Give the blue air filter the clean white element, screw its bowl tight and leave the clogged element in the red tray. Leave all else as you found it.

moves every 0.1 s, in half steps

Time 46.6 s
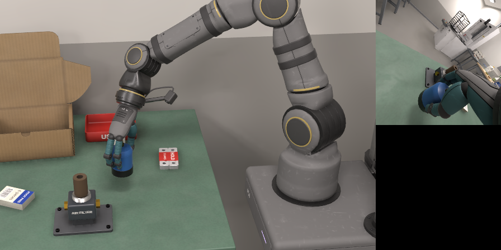C529 R467684539498600501451500413037t512514604i520563605m504564605e544597553

R503574504502520500500
R500548500
R500524500
hold
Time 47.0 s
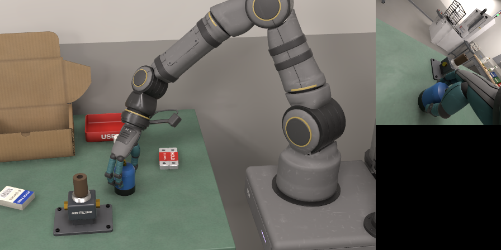C529 R467694540498600502443500418037t512514604i520563605m504564605e542599555

hold
hold
R500502500500502500500t500521495i499490498m501489497
Rt501500500i500499500m500499500
Rt500499500i500501500m500501500
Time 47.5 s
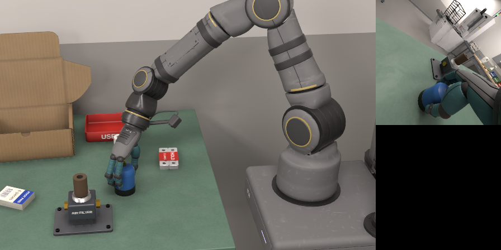C529 R467694540498600502442500418039t512513604i520564605m504565605e542599555

Rt500499500i500502500m500501500
Rt500499500i500502500m500502500
R498494500500502500500t500498500i500502500m500502500
R498468500t501492500i500508500m500508500
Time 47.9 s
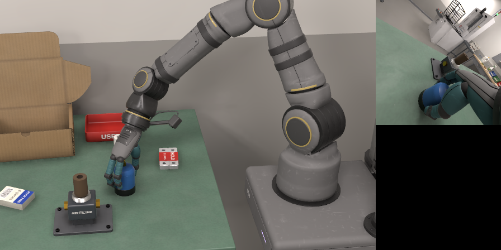C529 R467694540498600502442500419045t512510604i520567605m504568606e542599555

R498436500500506500500t501494500i500507500m501507500
R495398495500514500500t501497500i500503500m501503500
R488376484498522498500t500501500
R467388456498530498500
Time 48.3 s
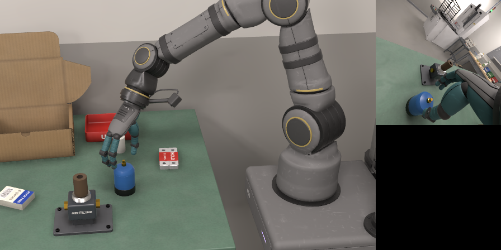C529 R466677538498600502435500424054t513506604i520572605m505573606e549595548

R447420425498534498500
R424458396498536498500
R414484383498536500500
R421508392498536500500
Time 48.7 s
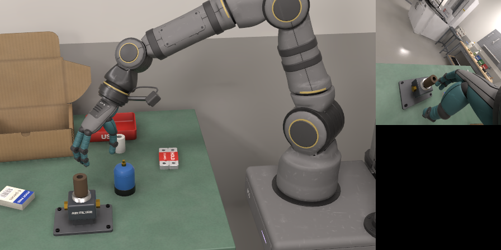C529 R455669524500600502422501437053t513507604i520572605m505572606e547595543

R438526414498534500500
R464544447498528500500
R483552476498520502500
R495542495498512502500
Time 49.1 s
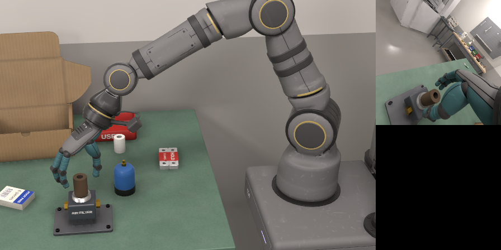C529 R447676512501600500412501453053t513507604i520572605m505572606e539597541

hold
R500508502
hold
hold
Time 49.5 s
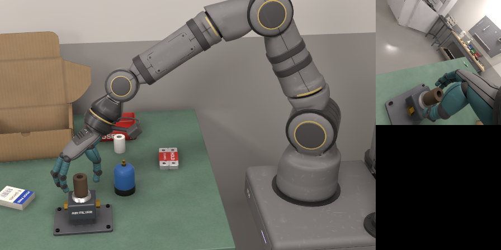C529 R447678512500600500411500454053t513507604i520572605m505572606e538598541

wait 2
Rt500505500i500496500m500495500
hold
Rt500505500i500495500m500495500
Rt500504500i500495500m500494500
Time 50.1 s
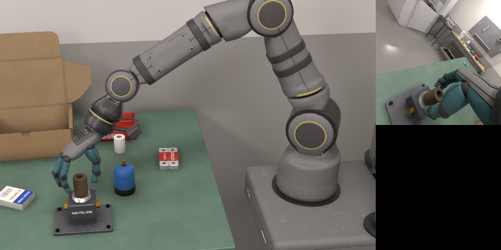C529 R447678512500600500411500454045t513510605i520568605m505568606e538598541

Rt500504500i500495500m500494500
Rt500504500i500495500m500494500
Rt500504500i500495500m500494500
Rt500504500i500494500m500494500
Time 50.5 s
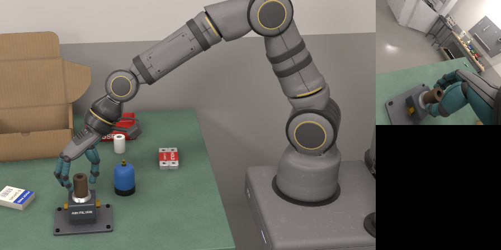C529 R447678512500600500411500454033t513515605i520561606m505560606e538598541

Rt500504500i500494500m500494500
Rt500504500i500494500m500494500
Rt500505500i500494500m500499500
Rt500505500i500499500m500500499
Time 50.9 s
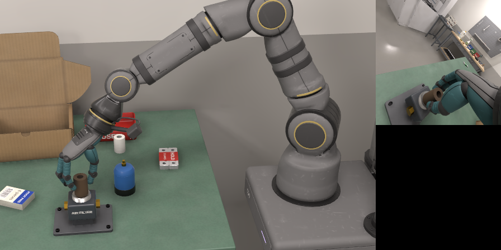C529 R447678512500600500411500454024t513519605i520556606m505555606e538598541

Rt500503499i500497499m500496498
Rt500509498i499494498m500492498
Rt501514496i499490497m500490497
Rt501516495m500490496
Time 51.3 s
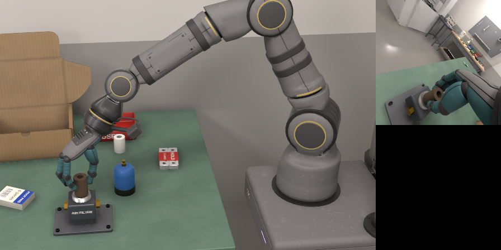C529 R447678512500600500411500454021t513521604i520555606m505555606e538598541

R500484502500502500500
R500460502500504500500t501515496
R501438510500516500500
R503428527500532500500m499491497
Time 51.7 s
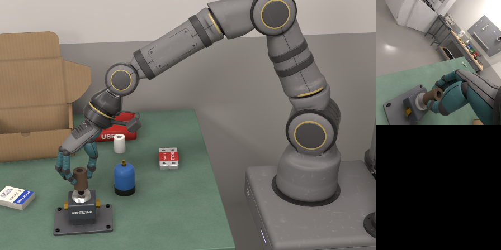C529 R447673513500600500410500457020t513521604i521554605m506554605e541597540

R509438561500550500500
R512458602500564500500
R516478637500572500500
R517492655500578500500
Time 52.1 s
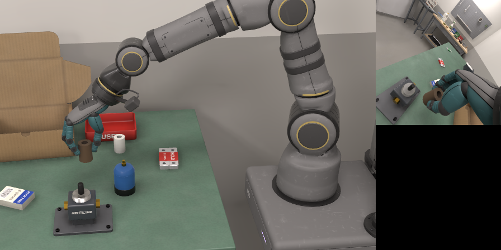C529 R449665527500600499401500489020t513521604i521554605m505554606e549594538

R519498661502582498500
R519500661502586498500
R519500661502586498500
R519500661502586500500
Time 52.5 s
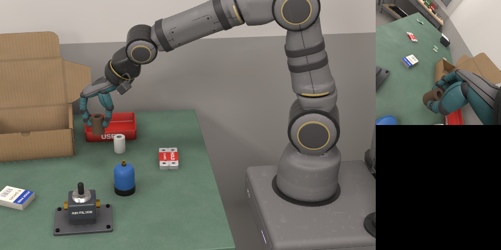C529 R452665551500600499405501531020t513521604i521554605m505554606e551593538

R518500663502584500500
R518500663502580500500
R518502663502574500500
R519508661502566498500
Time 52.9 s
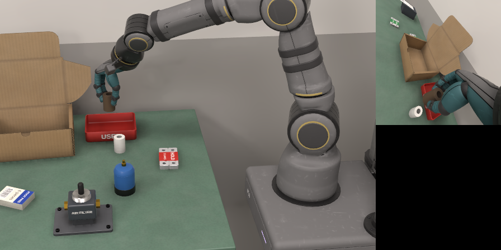C529 R455664578500600499431501572020t513521604i521554605m505554606e546595541

R516528649502552498500
R515558629502532498500
R511580594502516500500
R507586555t502516496m500492497
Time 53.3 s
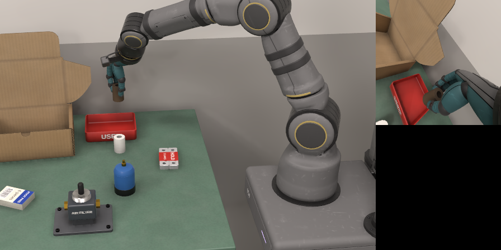C529 R458672605501600500455500589020t513521604i521554605m505554606e537599547

R503568525
R501542506
hold
hold
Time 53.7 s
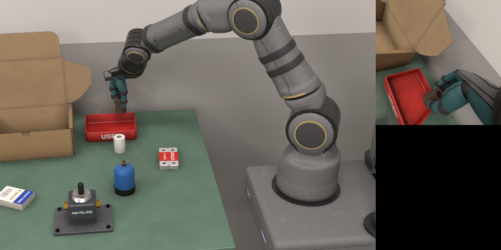C529 R459681608500600500456500590020t513521604i521554605m505554606e534601548

hold
R497518496
R497538492e489508507
R497560492e479514506
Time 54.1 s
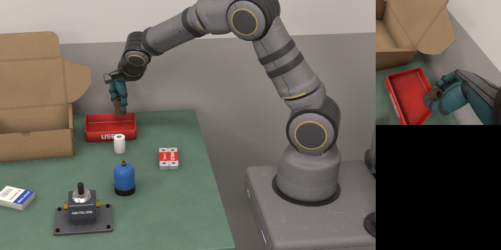C529 R458684607500600500455500590020t513521604i521554605m505554606e533602548

R500568496
R498558498
R500542500
R500522500
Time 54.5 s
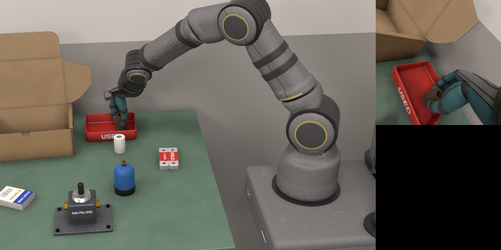C529 R458694607500600500455500590020t513521604i521554605m505554606e529605549

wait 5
R500502500
hold
hold
Rt501512497i498493498m500494498
Rt500504499i499498499m500498499
R500502500500498500500t500499500i500501500m500501500
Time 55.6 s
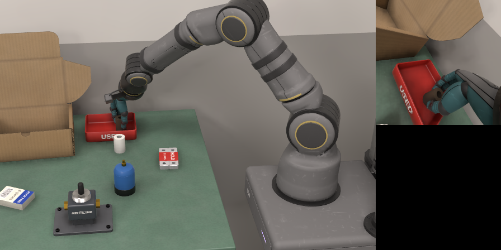C529 R459695606500600500455500589022t513520604i520555605m505554606e528605549

Rt500499500m500501500
Rt500498500i500502500m500502500
R500498500t500498500i500502500m500502500
R500486500t500495500i500507500m500507500
R498472500500502500500t500493500i500509500m500510500
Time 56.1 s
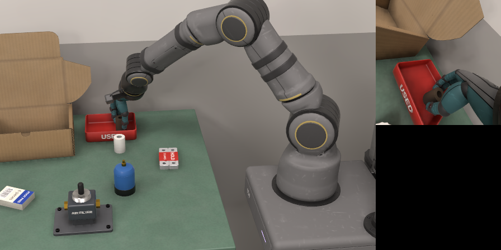C529 R459695606500600500455500589029t513517604i520558605m505558606e528605549

R498454500t500496500
R500442498500498500500
R501440490500482500500
R503444478500462500500
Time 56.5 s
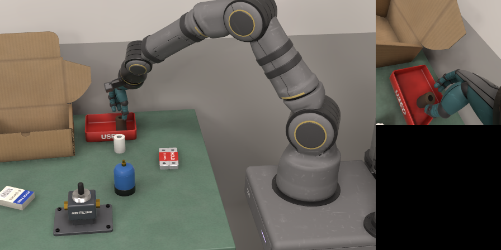C529 R459686606500600500453500588040t513513604i520565605m505566606e533602549

R501456458498436500500
R503468440498414500500
R505482426498400500500
R504494420500392500500
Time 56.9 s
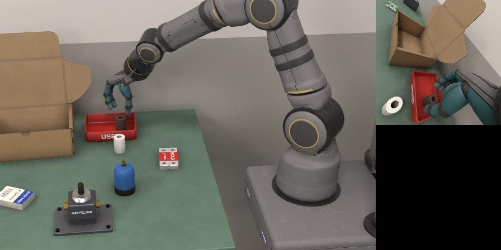C529 R459680597501600500419501559040t513513604i520566605m505566606e543597551

R503502424500390500500
R502508434500392500500
R500512454498402502500
R497514473498416504500e519540591
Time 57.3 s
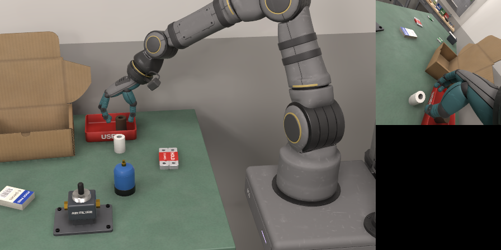C529 R460681585501600501400501501040t513513604i520566605m505566606e551599562

R497510488496444503500
R498506496498470502500
R500502498498490500500
hold
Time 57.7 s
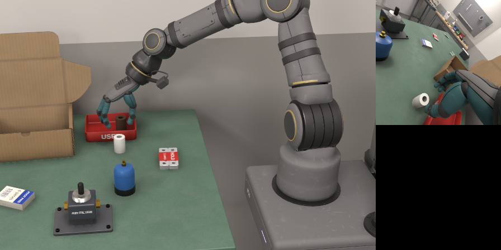C529 R460683584500600501403500476040t513513604i520566605m505566606e552603571

hold
R498528498
R497556496
R497574496
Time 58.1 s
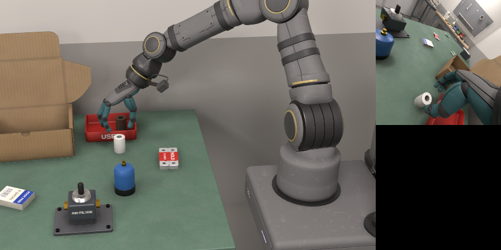C529 R460687583500600500403500476040t513513604i520566605m505566606e551604572

R498568496
R500546498
hold
hold
